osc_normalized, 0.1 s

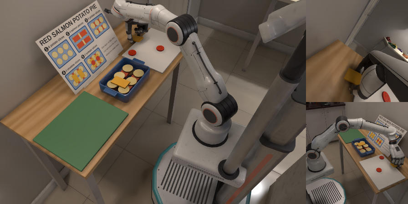R 658 -425 24, -1 -2 -100, -16 -99 2, 35, tips 21 27 176, 22 105 178, 9 61 106, -14 57 94, -30 55 85. Base. Camera 97 678 909, 23 -59 -77, -92 -39 3

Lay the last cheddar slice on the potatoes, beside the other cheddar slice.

[0.001, 0.000, -0.014, 0.000, 0.000, 0.000, 0.49, 0.000, 0.000, 0.000, 0.000, 0.000, 0.000, 0.000, 0.000, 0.000, 0.000, 0.000, 0.000, 0.000, 0.000, 0.000, 0.000, 0.000, 0.000]
